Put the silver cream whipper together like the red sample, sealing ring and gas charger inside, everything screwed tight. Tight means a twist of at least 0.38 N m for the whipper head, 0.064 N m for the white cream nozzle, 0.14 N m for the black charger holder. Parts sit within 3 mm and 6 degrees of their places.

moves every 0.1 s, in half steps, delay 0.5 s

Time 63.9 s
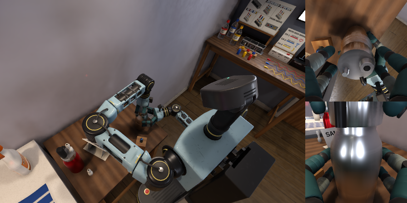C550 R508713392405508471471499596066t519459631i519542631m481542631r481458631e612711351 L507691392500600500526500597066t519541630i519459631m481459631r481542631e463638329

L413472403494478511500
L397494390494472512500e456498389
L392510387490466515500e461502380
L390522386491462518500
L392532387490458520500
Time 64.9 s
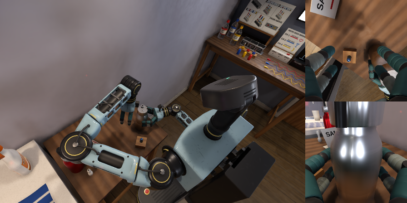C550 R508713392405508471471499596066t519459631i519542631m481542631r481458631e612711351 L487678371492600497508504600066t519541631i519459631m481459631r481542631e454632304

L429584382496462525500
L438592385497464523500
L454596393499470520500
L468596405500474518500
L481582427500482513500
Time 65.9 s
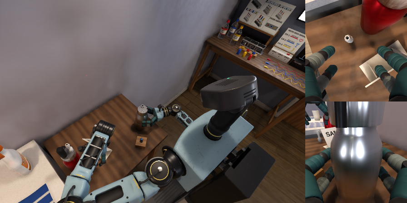C550 R508713392405508471471499596066t519459631i519542631m481542631r481458631e612711351 L451706323469593480451502587066t519541631i519459631m481459631r481542631e459645259

hold
hold
hold
L502500501
L501500503
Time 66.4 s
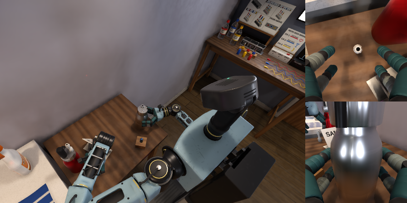C550 R508713392405508471471499596066t519459631i519542631m481542631r481458631e612711351 L449715317466591478447500584066t519541631i519459631m481459631r481542631e462646255

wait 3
L502514501t500494499i500507500m500507500r500494500
L499532502t500488499i500513500m500513500r500488500
L498552504t500488500r500488500
L499562502t500489500i500512500m500512500r500488500
L501558503t500497500i500505500m500505500r500495500
L503546499t500489497i500517496m500517496r500483496
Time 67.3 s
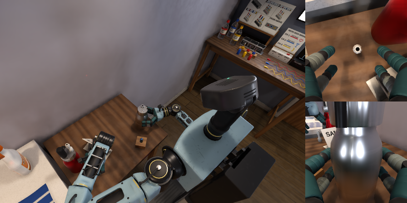C550 R508713392405508471471499596066t519459631i519542631m481542631r481458631e612711351 L449715317466591478447500584066t519541631i519459631m481459631r481542631e461646255

L503526499t500498500i500504500m500504500r500496500
Lt500489498i500516496m500516496r500484496
Lt500503502i500495502m500495502r500504502
Lt500503501
hold
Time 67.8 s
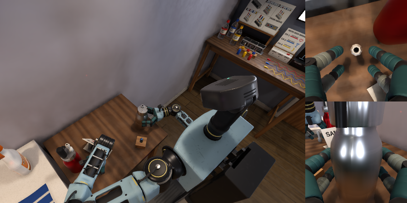C550 R508713392405508471471499596066t519459631i519542631m481542631r481458631e612711351 L448725317466591478446501584038t519527631i519473631m481473631r481528631e460648258

hold
Lt500496500i500504500m500505500r500495500
Lm500505500
Lt500496500i500505500m500505500
Lt500496500i500505500m500505500r500495500
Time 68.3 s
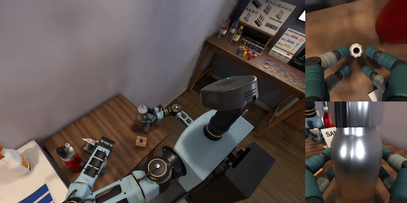C550 R508713392405508471471499596066t519459631i519542631m481542631r481458631e612711351 L448728317466591478447500585026t519523631i519480630m481480630r481520630e459648259

Lt500496500i500505500m500505500r500495500
Lt500496500i500505500m500505500r500495500
Lt500496500i500505500m500505500r500495500
Lt500496500i500505500m500505500r500495500
Lt500496500i500505500m500505500r500496500
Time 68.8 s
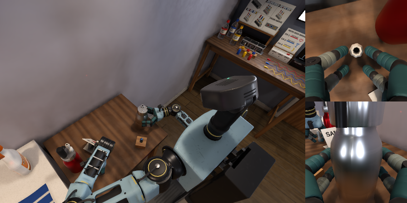C550 R508713392405508471471499596066t519459631i519542631m481542631r481458631e612711351 L449728317466591478447500585024t519520631i519480631m481481631r481519631e459648259

Lt500499500i500501500m500501500r500499500
Lt500495498i500510496m500509496r500491496
Lt500488494i500519490m500517491r500483491
Lt500484492i500525486m500523487r500477487
Lm500518489r500481489
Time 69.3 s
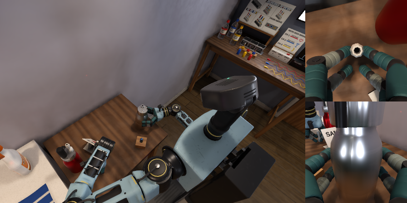C550 R508713392405508471471499596066t519459631i519542631m481542631r481458631e612711351 L449728317466591478447500585012t519515631i519487631m481487631r481512631e459648259

L502490501t500485493i500524487m500519489
L502472501
L505442507502496501500
L510410519505488503500
L520394535518468505500
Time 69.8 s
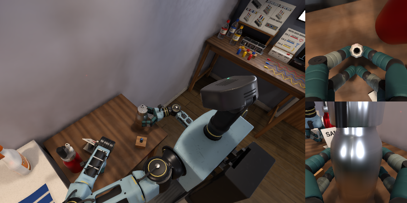C550 R508713392405508471471499596066t519459631i519542631m481542631r481458631e612711351 L449728317466591478447500585007t519513630i519489630m481494629r481505629e459648259

L530396551530440507500
Re500498500 L535410563540416510500e485480528
L539426568547404509500e481482537
L539440568548398507500e481482540
L539450563547396504500e482486538
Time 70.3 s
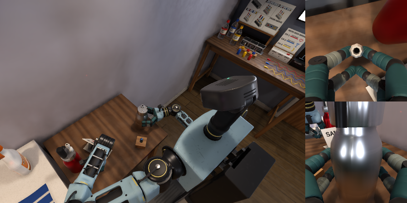C550 R508713392405508471471499596066t519459631i519542631m481542631r481458631e612711351 L449723318466592479446500584007t519512630i519489630m481495628r481505629e460647258

L540456561546394502500e485488537
L539462559546394499500e487488534
L540464557545394496500
L539466554544394494500
L540468553543394491500
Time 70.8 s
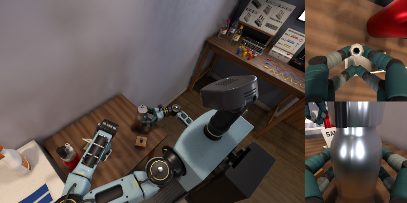C550 R508713392405508471471499596066t519459631i519542631m481542631r481458631e612711351 L455703330470594487411477540007t519512630i519489630m481495628r481505629e458644263

L541470551542392488500
L542470549541392485500
L543470547539392482500
L543470547537394481500
L546472546536394478500e494490529
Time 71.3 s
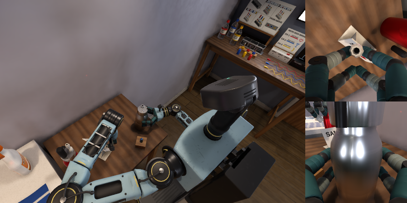C550 R508713392405508471471499596066t519459631i519542631m481542631r481458631e612711351 L463695342476597498410477462007t519512630i519489630m481495628r481505629e455641270

L547472545535394476500e495490527
L548472546534394473500e496490529
L549472544532394469500e496492529
L551470545531394467500e497490532
L557468543530394464500e498490535
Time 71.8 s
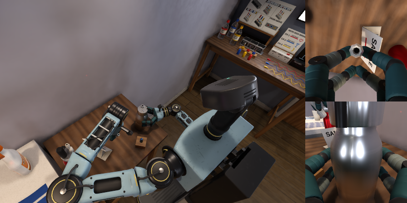C550 R508713392405508471471499596066t519459631i519542631m481542631r481458631e612711351 L472689353482598511462503407007t519512630i519489630m481495628r481505629e453640276

L559468542528394463500e498492539
L566468543526396459500e498492544
L572468544525396457500e499486549
L579468543523400456500
L584468542521406455500
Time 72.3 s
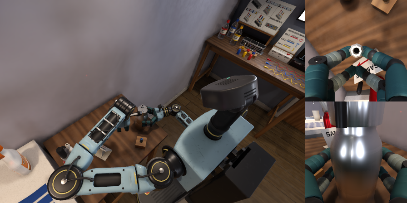C550 R508713392405508471471499596066t519459631i519542631m481542631r481458631e612710351 L481683362488597523538525411007t519512630i519489630m481495628r481505629e452638283

L583472536518424462500
L572482526512446472500
L554492517507468483500
hold
hold
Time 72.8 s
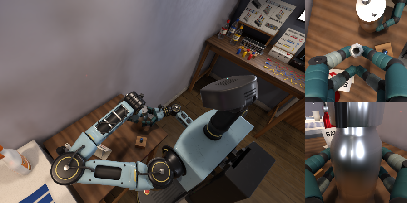C550 R508713392405508471471499596066t519459631i519542631m481542631r481458631e612711351 L495677371494594534592518466007t519512630i519489630m481495628r481505629e452636293

hold
hold
hold
L502506514
L500514525501500503500
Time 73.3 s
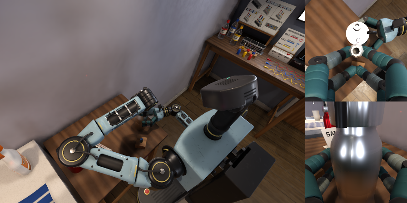C550 R508713392405508471471499596066t519459631i519542631m481542631r481458631e612711351 L508673377498592540600501504007t519512630i519489630m481495628r481505629e453633304

L501522532
L501528528
L502526517
L501524507
L501520503
L502518501
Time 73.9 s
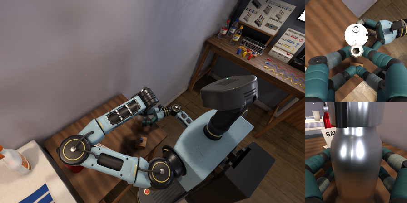C550 R508713392405508471471499596066t519459631i519542631m481542631r481458631e612711351 L508674378498591540600500504007t519512630i519489630m481495628r481505629e454634305

hold
hold
hold
hold
L498500499500516500500
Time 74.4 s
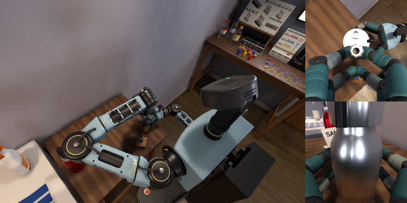C550 R508713392405508471471499596066t519459631i519542631m481542631r481458631e612711351 L508679382497591541600501504007t519512630i519489630m481495628r481505629e454636308

L496500500500534500500e493502474
L491500500500546500500
L490498502502552501500
L489498503502552501500
L491498504502550501500
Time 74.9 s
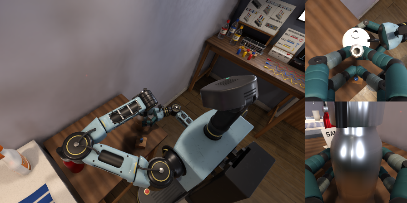C550 R508713392405508471471500596066t519459631i519542631m481542631r481458631e612711351 L508681383497591541600501504007t519512630i519489630m481495628r481505629e454637308

L494498503500536500500
hold
hold
hold
hold
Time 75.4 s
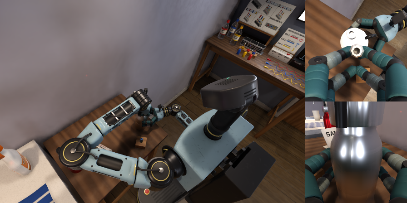C550 R508713392405508471471499596066t519459631i519542631m481542631r481458631e612710351 L507681383508591540597502476007t519512630i519489630m481495628r481505629e453638303

Lt500489496i500519491m500514493r500486493
Lt500496499i500507498m500505498r500495498
Lt500501500i500499500m500499500r500501500
Lt500503500i500497500m500497500r500503500
Lt500504500i500495500m500495500r500505500
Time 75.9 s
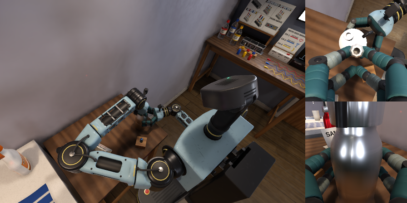C550 R508713392405508471471500596066t519459631i519542631m481542631r481458631e612710351 L506681383514591538592502460007t519512630i519489630m481495628r481505629e452639301

L503500499t500508500i500491500m500489501r500511501
Lt500508500m500489501r500511501
Lt500503500m500491501r500509501
Lm500495501r500506501
Lm500497501
